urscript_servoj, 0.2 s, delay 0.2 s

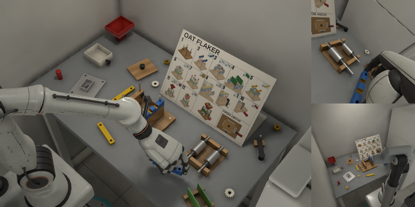R joints 30 -12 135 -55 43 65, 403 -286 911, 0 0 -100, 27 -96 0, 75, tips 22 2 177, 22 132 178, 9 64 89, -14 60 80, -31 60 72. Torso joints 418. Base. Camera -110 -724 2101, 45 43 -78, 67 -74 -2
servoj([0.5183, -0.2175, 2.3620, -0.9677, 0.7564, 1.1265])
rq_move(115)
set_thumb([0.022, 0.002, 0.177])
set_index([0.022, 0.132, 0.178])
set_middle([0.009, 0.064, 0.089])
set_ring([-0.014, 0.060, 0.080])
set_little([-0.031, 0.060, 0.072])
set_torso([0.418])
set_base([0.000, 0.000, 0.0000])

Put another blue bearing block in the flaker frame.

servoj([0.4708, -0.3806, 2.2983, -0.7042, 0.8237, 0.6022])
rq_move(143)
set_thumb([0.023, 0.036, 0.176])
set_index([0.024, 0.097, 0.178])
set_ring([-0.014, 0.060, 0.079])
set_base([0.000, 0.000, 0.0001])
